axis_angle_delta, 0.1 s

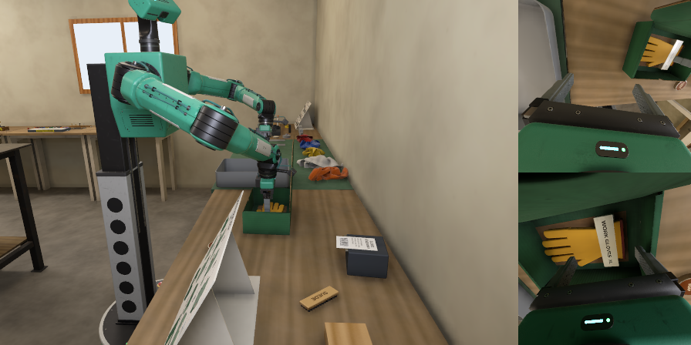R 504 -130 89, 1 17 -99, -5 -98 -17, 108. L 477 217 211, -2 -25 -97, -5 -97 25, 110. Base. Camera 553 -1357 569, -7 96 -28, 100 6 -2

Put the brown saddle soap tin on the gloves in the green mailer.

right position: -0.5 -1.2 4.5; gripper: 9.7
left position: -0.1 0.0 0.0; rotation: 0.61 -0.79 0.01 0.1
base: 0.0 0.0 0.0
